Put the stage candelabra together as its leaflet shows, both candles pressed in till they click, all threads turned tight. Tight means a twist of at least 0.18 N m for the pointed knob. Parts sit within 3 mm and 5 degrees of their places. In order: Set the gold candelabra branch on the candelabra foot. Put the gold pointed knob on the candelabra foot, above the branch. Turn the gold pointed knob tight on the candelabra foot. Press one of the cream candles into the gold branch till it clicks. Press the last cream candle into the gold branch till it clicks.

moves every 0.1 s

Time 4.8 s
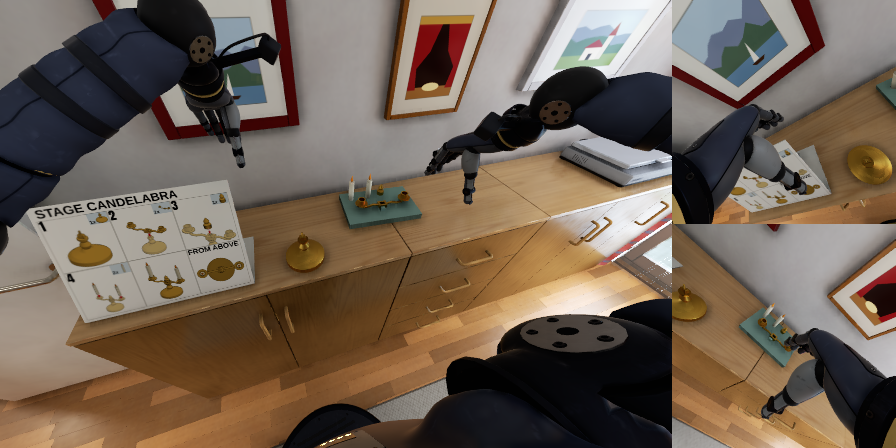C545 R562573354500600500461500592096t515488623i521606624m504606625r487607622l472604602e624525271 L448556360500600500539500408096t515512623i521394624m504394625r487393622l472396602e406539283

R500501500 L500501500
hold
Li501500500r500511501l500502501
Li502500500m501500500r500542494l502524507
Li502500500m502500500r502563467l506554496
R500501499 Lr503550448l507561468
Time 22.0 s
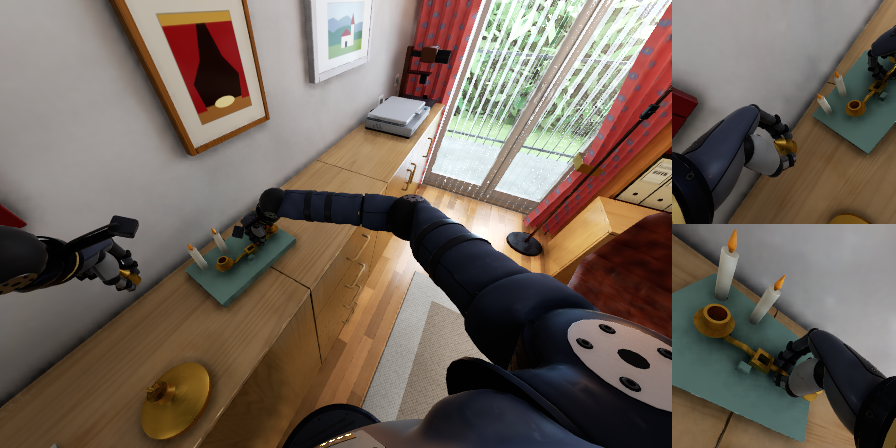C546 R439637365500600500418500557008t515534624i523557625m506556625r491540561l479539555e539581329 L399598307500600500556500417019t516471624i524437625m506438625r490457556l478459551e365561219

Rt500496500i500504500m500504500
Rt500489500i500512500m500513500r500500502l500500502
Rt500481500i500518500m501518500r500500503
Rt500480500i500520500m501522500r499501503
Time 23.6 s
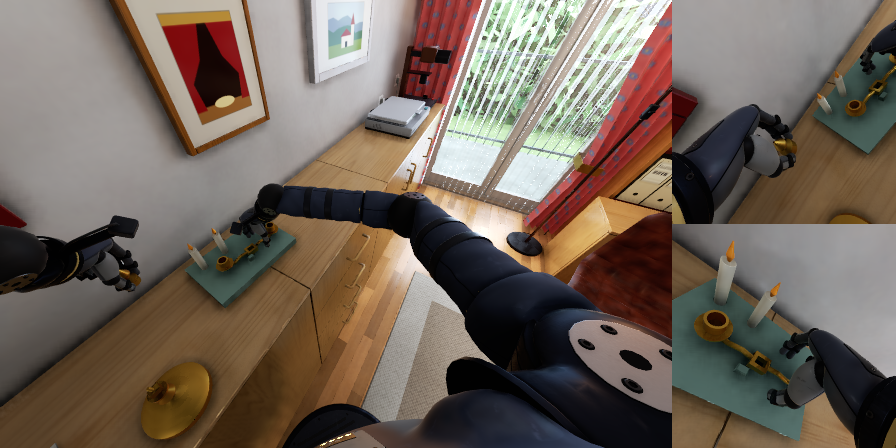C546 R439633364500600500418500557060t515509624i523584625m506584625r490540566l479539559e540579330 L399598307500600500556500417019t515472624i524438626m506438625r490457556l478459551e365561219

R495481489
R491485484e485492500
R490489484
R493493487
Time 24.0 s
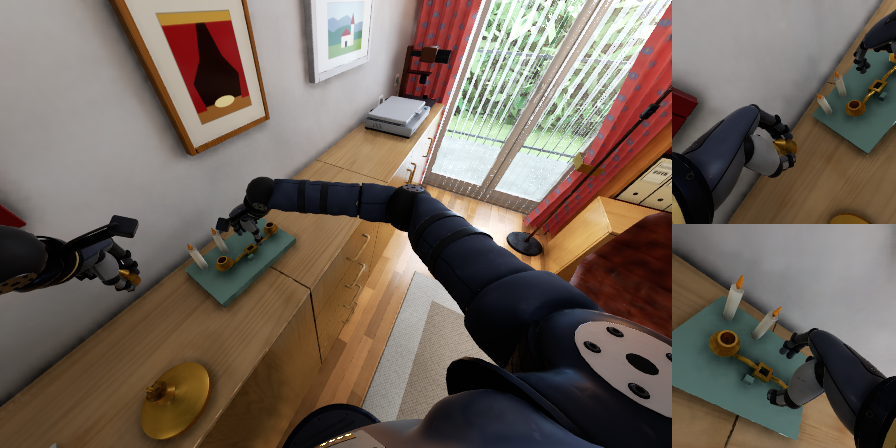C546 R436626359500600500418500557060t515509624i523584625m506584625r490540566l479539559e538575331 L399598307500600500556500417019t515472624i524438626m506438625r490457556l478459551e365561219

R497496492
hold
hold
hold
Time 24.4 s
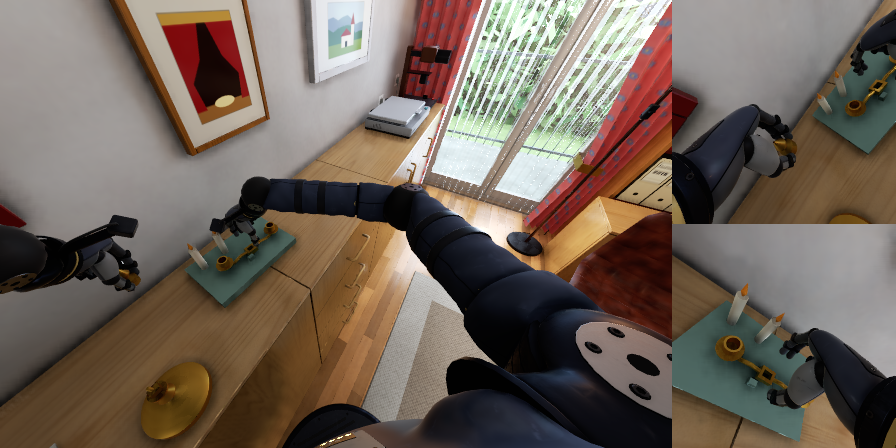C546 R435625358500600500418500557060t515509624i523584625m506584625r490540566l479539559e537575331 L399598307500600500556500417019t515472624i524438626m506438625r490457556l478459551e365561219

hold
R501509498501502500500t500505500i500496500m500496500
R501517498501503500500t500513500i500488500m500488500
R502525498500503500500i500488500m500488500
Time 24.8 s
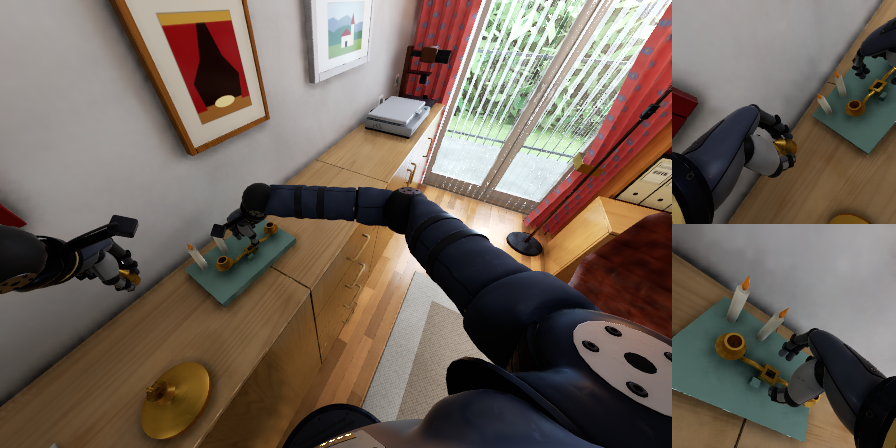C546 R435629358500600500420499560044t515517624i523576625m506577626r490540566l479539559e536577330 L399598307500600500556500417019t515472624i524438626m506438625r490457556l478459551e365561219

R502527498500503500500t500511500i500488500m500488500
R502523498t500510500i500488500m500488500
R502514498t500510500i500490500m500489500
R501506498t500505500i500494500m500494500
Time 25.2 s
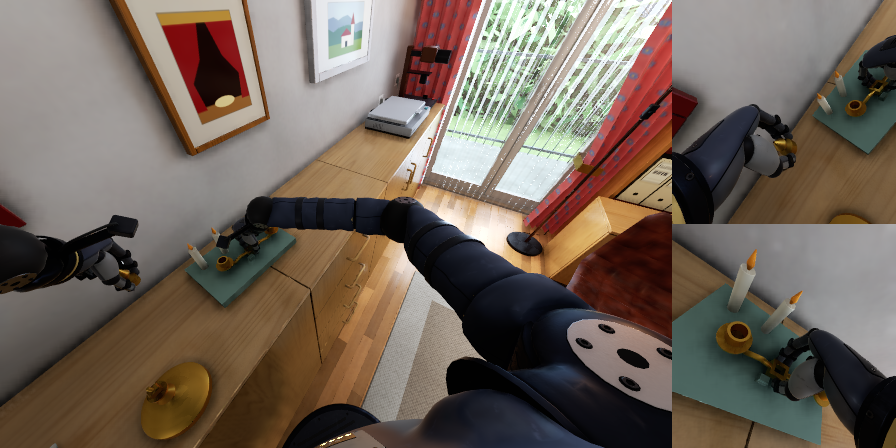C546 R435637358499600501421499561023t515527625i524564626m507564626r490540566l479539559e536581328 L399598307500600500556500417019t515472624i524438626m506438625r490457556l478459551e365561219

Rt500505499i500497499m500497499
Rt502517494i499491497m499492496r500500498l500500498
Rt503528490i498486495m499487494r500500497
Rt503525490i498487495l500500497 Lt502489497
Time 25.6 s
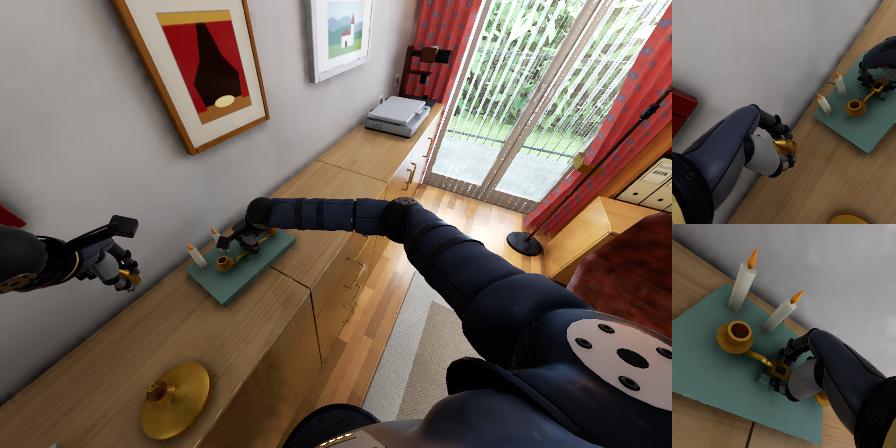C546 R435638358500600501421499561020t515528624i524564625m506564625r490540563l479539557e536582328 L399598307500600500556500417019t515472624i524438626m506438625r490457556l478459551e365561219

Rt503526491i498486495m499486494r500500497
Rr500500497l501501498
Ri498485495l501501498
R502501498i498486496r500500497l500501498
hold
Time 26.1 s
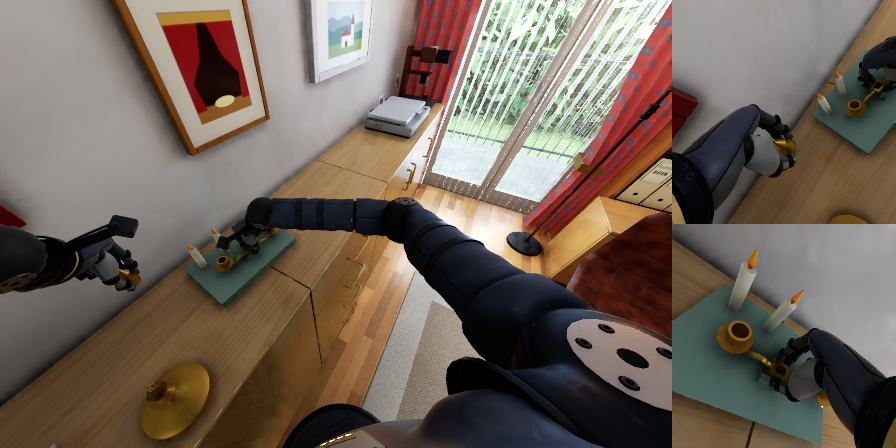C546 R435638358500600501421499561020t515528624i524563625m505563625r491540560l479540554e536582328 L399598307500600500556500417019t515472624i524438626m506438625r490457556l478459551e365561219

R502500498t503524492i498487496m500488495r499501497l500500498
R502494498t503523492
R501486498t503522493l500501498
R500472499i498488496m500489496r500501499e494485503
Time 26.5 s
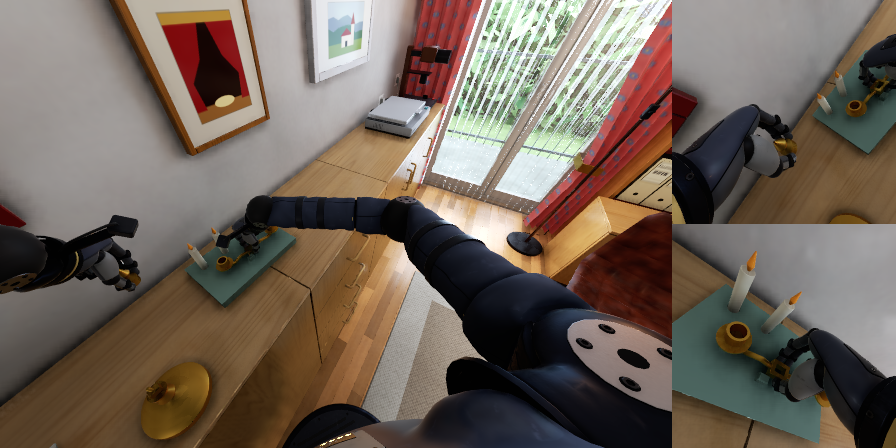C546 R435636358500600500421500561020t515528624i524563626m506563625r490541557l479541552e536581328 L399598307500600500556500417019t515472624i524438626m506438625r490457556l478459551e365561219

R502461497500501500500t502522493e494479505
R505454494500504500500t502521493r500501499e497479505
R510454490500508500500r500501499e499480505
R514461487500512500500e502483504
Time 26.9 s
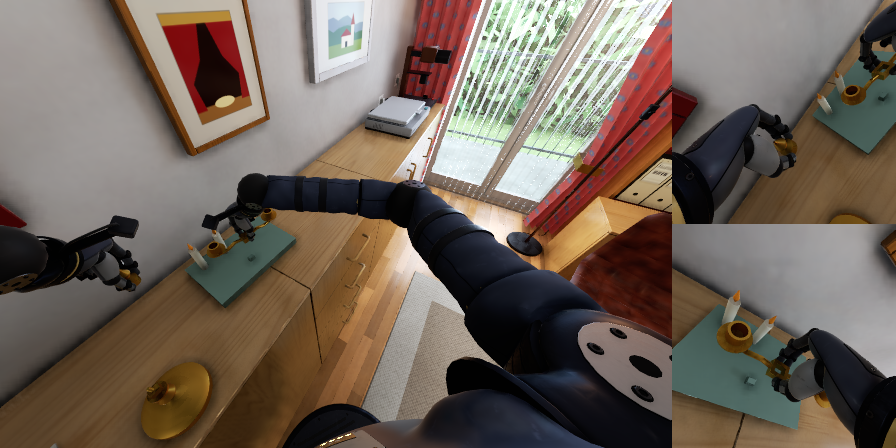C546 R437618356500600500425499566020t515528624i523563626m506563626r490542556l478542551e538572331 L399598307500600500556500417019t515472624i524438626m506438625r490457556l478459551e366561219

R518469484500515500500
R520475483500517499500t502520494i499489497m499490496r500501500
R520475482500517499500
R519476482499517500500
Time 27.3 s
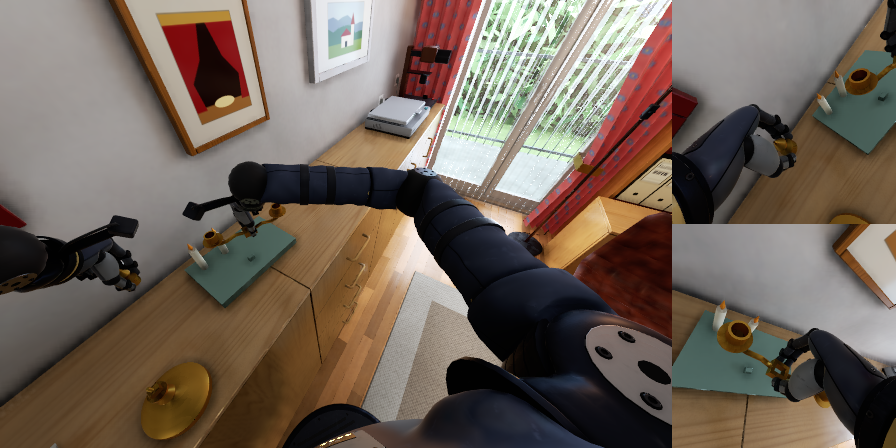C546 R444607350500600501442499582021t515528624i524563626m506563626r490543556l478542551e541567333 L399598307500600500556500417019t515472624i524438626m506438625r490457556l478459551e365561219

R518477483500517500500m500490496
R516481486500514499500
R512486489500510499500t501519494m500491496
R506492493500506500500
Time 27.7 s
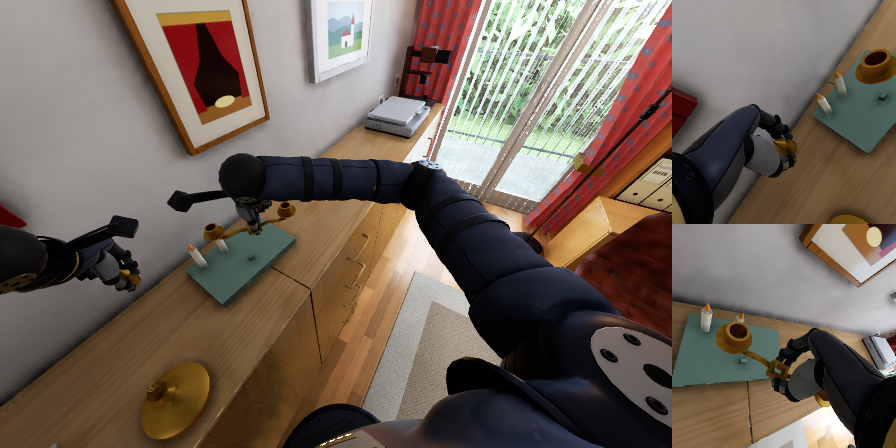C546 R451599345500600501460499592021t515528624i524563626m506563626r490543556l478542551e541564333 L399598307500600500556500417019t515472624i524438626m506438625r490457556l478459551e365561219

hold
hold
hold
L501492498501500500500
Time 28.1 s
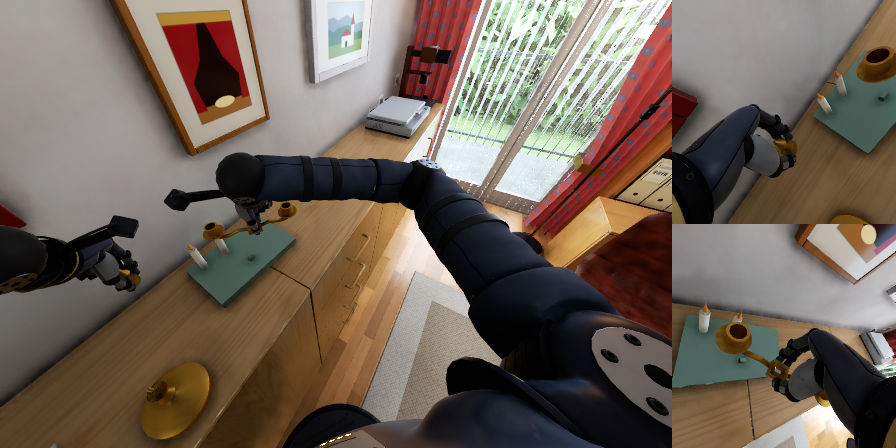C546 R451598344500600501462499593021t515528624i524563626m506563626r490543556l478542551e541563333 L399598307500600500556500417019t515472624i524438626m506438625r490457556l478459551e365561219

L501482498502500501500
L501468498503500502500
L502457497504500503500e501484511
L502450497505500503500
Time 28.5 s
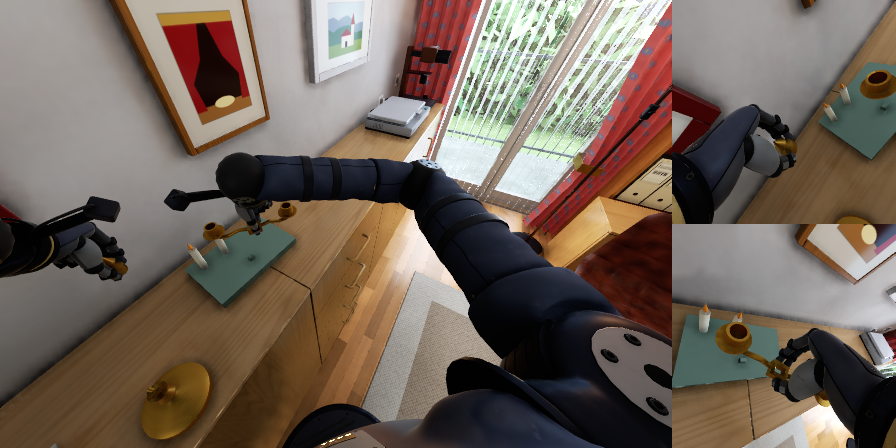C546 R451598344500600501462499593021t515528624i524563626m506563626r490543556l478542551e541564333 L399586307497600504556505418019t515472624i524438626m506438625r490457556l478459551e365556220

L502452497505500503500
L502464497503500502500
L502477498502500501500
L501489499
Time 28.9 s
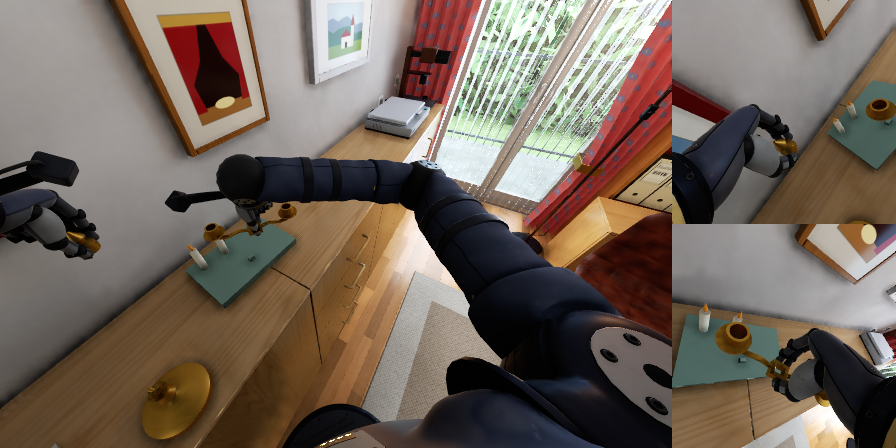C546 R451599344500600501462499593021t515528624i524563626m506563626r490543556l478542551e541564333 L399570307494599509556511418019t515472624i524438626m506438625r490457556l478459551e366551222

L501496498
hold
hold
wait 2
Lt500489498
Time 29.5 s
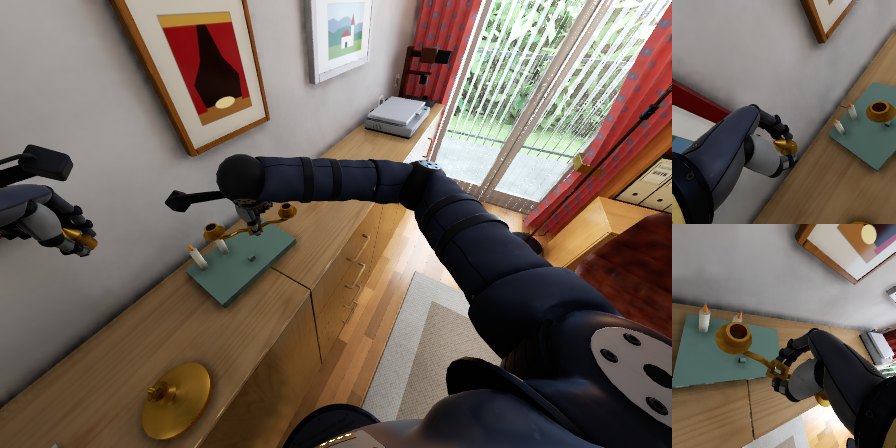C546 R451599344500600501462499593021t515528624i524563626m506563626r490543556l478542551e541564333 L399569307494599510556511418019t515472624i524438626m506438625r490457556l478459551e366551222

hold
L502500498
hold
Lt501491498m500504498
Lt501492498i499506498
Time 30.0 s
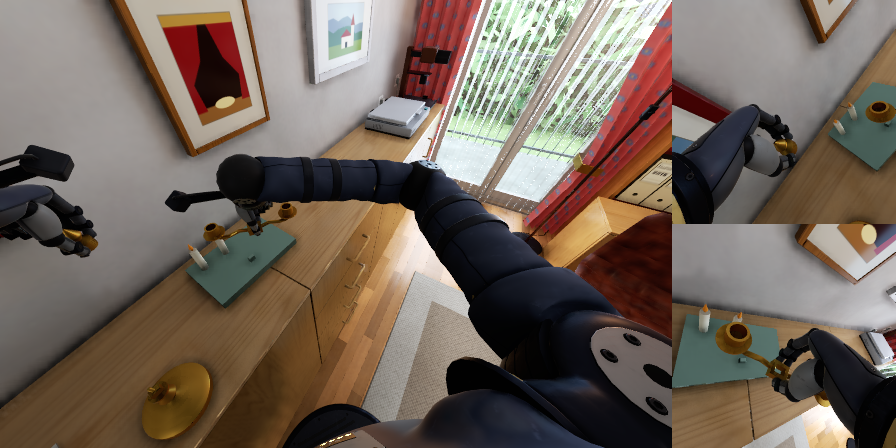C546 R451599344500600501462499593021t515528624i524563626m506563626r490543556l478542551e541564333 L399569307494599509556511418019t515472625i524438625m506438625r490457556l478459551e366551222

Lt501493498i499505498m501503499 B497500504
Lr500500501 B488500517
Lt501491498 B475499534
L500498492t501489498i499505499 B463498551
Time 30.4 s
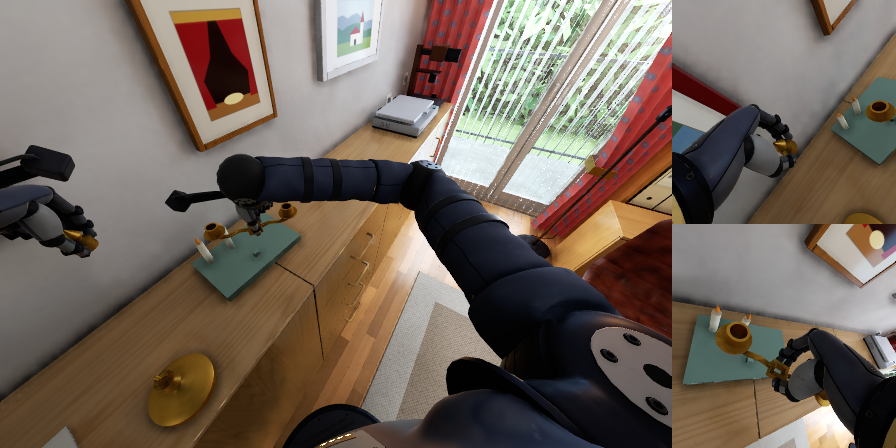C546 R451599343500600500462500593021t515528624i524563626m506564626r490543556l478542551e541564330 L399570306494599508556510418020t515473625i524438625m507438625r490457557l478459551e366551219

R500496489t503519494i498489496 Lt501488497i499506498m499504498r500500499 B455498561
R501495489501499500500 L502497488 B451497565
R504498495 L506498495501500501500t501490497 B449497564
B454498559
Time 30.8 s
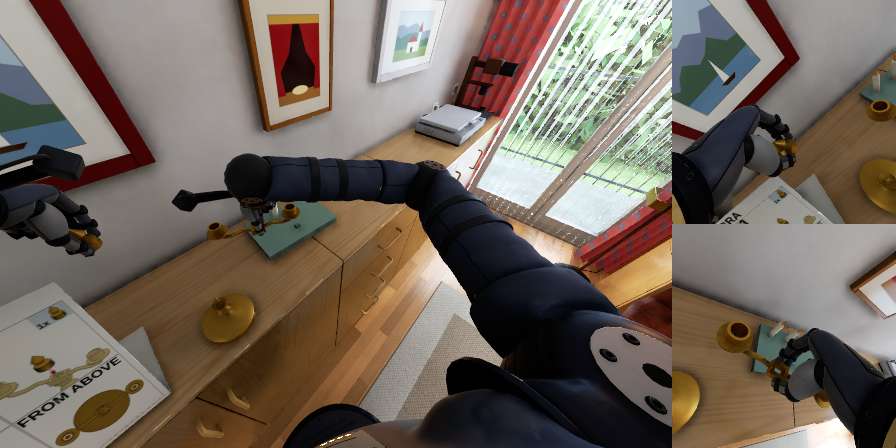C545 R457599346502600501461499592021t516527624i523563626m506563625r490543556l478542551e556565338 L404571308495599511557511419019t515472624i524438625m506438625r490457556l478459551e378551230

R522501510499501502500t502522493i499488496m500490496 Lt502488497m500505498 B464499546
L525498515t502487497i498507498 B476499531
R514503512 Lt502485496i498508498m500506498 B490500516
R504502508 L506502509
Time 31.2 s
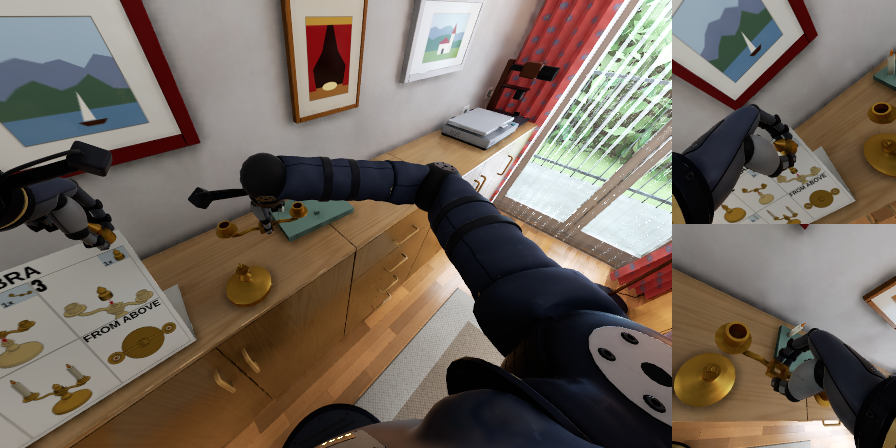C545 R458599347499600501462499592020t516527624i524563626m507563625r490543556l478542551e553566337 L406569310492599511556513418019t515472624i523438625m506438625r490457556l478459551e372550234

L492505502499500498500t501486497
Lt501487497
Rt502521494 Lt501488497i499508498m500505498
Lt501489497i499507498
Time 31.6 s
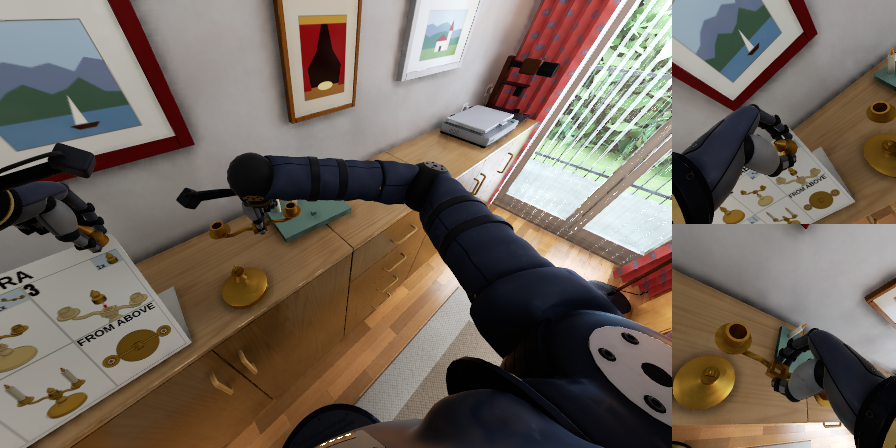C545 R454599347501600501462500592020t515528624i524563626m507563626r490543556l478542551e549566337 L402571310494599510557511418019t515472625i523438625m506438625r490457556l478459551e371552230

Lt501490497i499506498m500504498
Lt501491498m500503499
Rt502520494i498489496m499491496 Li499505498
L509496497t501490498
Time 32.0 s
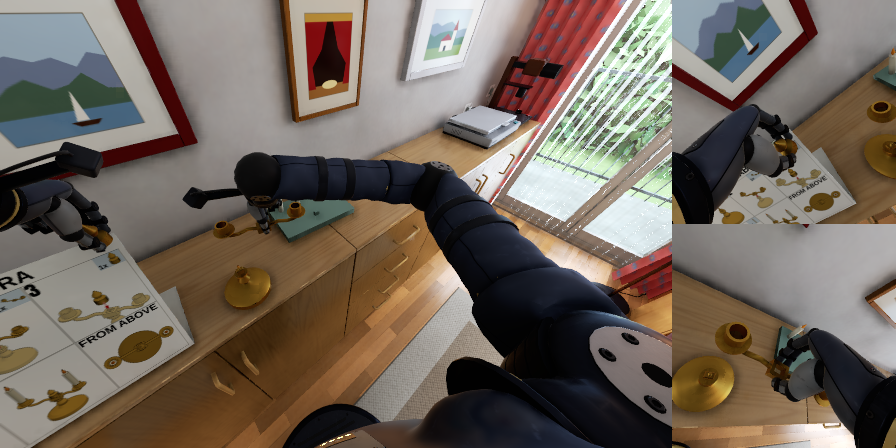C546 R457599347500600500462500592021t515527624i524563625m507563626r490543556l478542551e552565336 L405570309493599510556512418019t515472625i524438625m506438625r490457556l478459551e372551230

R498499495 L497500496501500500500t501489497i499506498m500504498
R490501493500498499500
R486501488500495500500 L499502500t501489497
R481501478500490501500 L506500500499500500500t501488497i499507498m500505498
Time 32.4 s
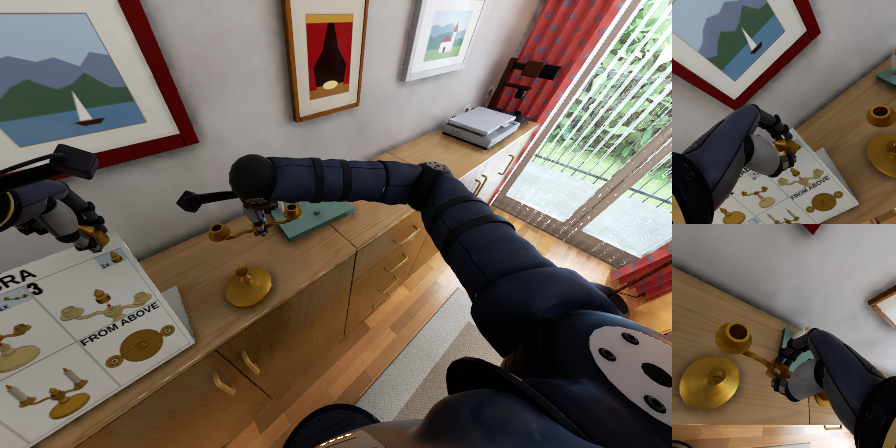C545 R456599344501600501459500591021t515527624i524563625m507563625r490543556l478542551e553565336 L405570309494599511556513418019t515472624i524438625m506438625r490457556l478459551e375551230

R476502468500486502500 L510498499t501487497
R475512467500486502500
R477524473500489501500t503521493e459509490
R485528485500494501500e468510491
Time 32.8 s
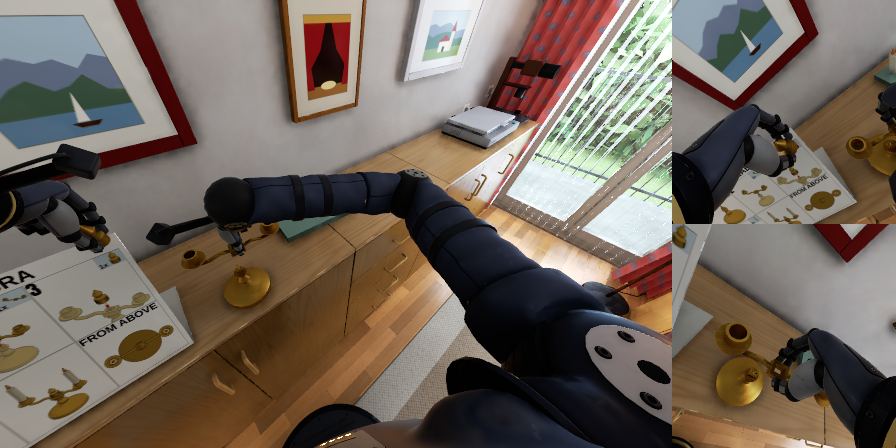C545 R443605332499600500442499582021t515527624i524563625m507563625r490543556l478542551e541569335 L405570309493599511556513418019t515471624i524438625m506438625r490457556l478459551e373551231

R495522495500498501500
R503513500 Lt501489497
hold
hold
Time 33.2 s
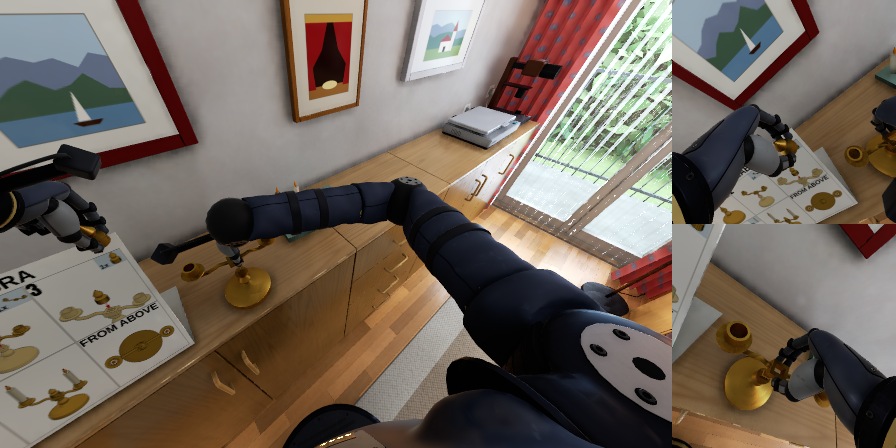C545 R442611331498600500441499581020t516527624i524563625m507563625r490543556l478542551e541572333 L405570309493599510556512418019t515472624i524438625m506438625r490457556l478459551e374551230

R502499498
hold
hold
R502506501500499500500t502522493i498488496m499490496
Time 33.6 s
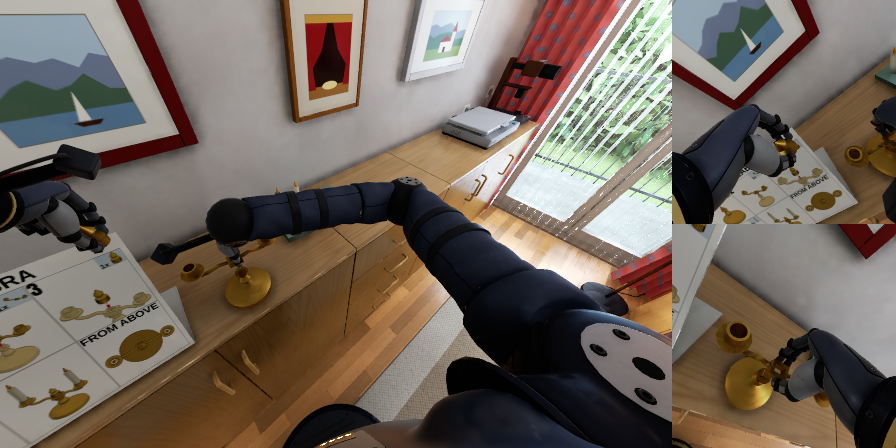C545 R442611331498600500441499581020t516527624i524563625m507563625r490543556l478542551e542572334 L405570309493599510556512418019t515472624i524438625m506438625r490457556l478459551e374551230

R502512501499498500500
R502516501
R501516501
R501515500
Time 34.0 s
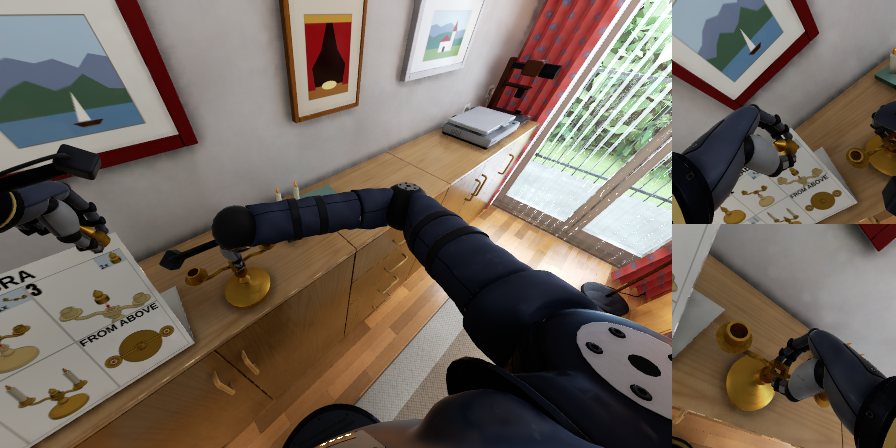C545 R441617331499600499440500580020t516528624i524563625m507563625r490543556l478542551e542575333 L405570309493599510556513418019t515472624i524438625m506438625r490457556l478459551e374551230

R502512499
R503508499
R503506499
R502506499500498500500
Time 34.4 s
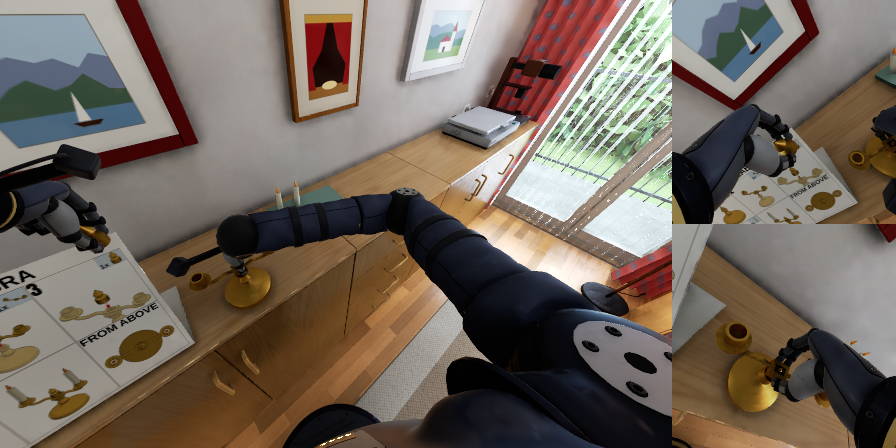C545 R441622331499600499440500580020t516528624i524563625m507563625r490543556l478542551e542578332 L405570309493599510556512418019t515472624i524438625m506438625r490457556l478459551e374551230

R502506499500496500500
R502505499
R502504499
hold
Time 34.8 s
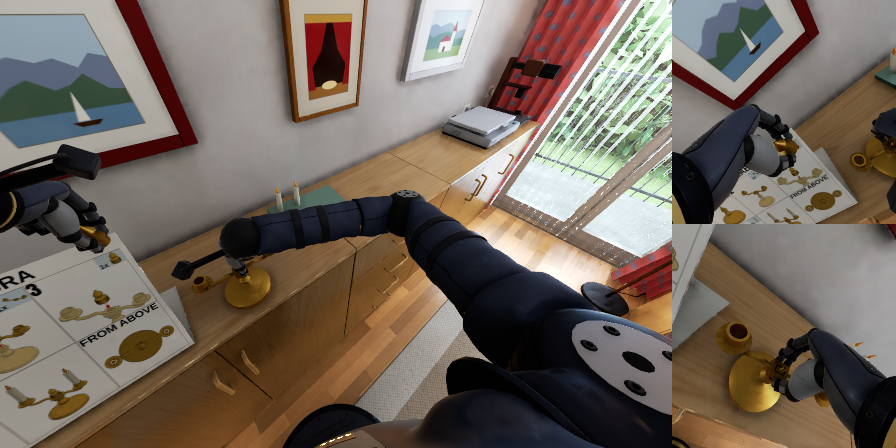C545 R441624331499600499437500577020t515527624i524563625m507563625r490543556l478542551e543579332 L405570309493599510556512418019t515472624i524438625m506438625r490457556l478459551e374551230

hold
R502502499t501511497i499494498m499495498 L509504503500495499500
Rt500499500i500499500m500499500 L514508506500490499500
R503502499500499500500t500498500i500502500m500501500 L519512509499486499500
